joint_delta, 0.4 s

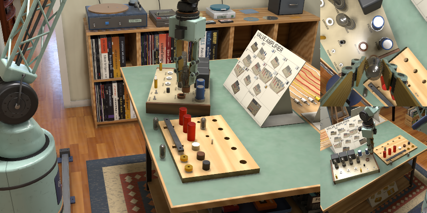R joints -19 25 111 -2 45 -20, 668 209 167, 0 -2 -100, 64 -77 2, 43. Torso joints 32. Camera 233 -1270 809, 19 87 -45, 98 -22 0

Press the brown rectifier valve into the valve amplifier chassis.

R465515486516496523490
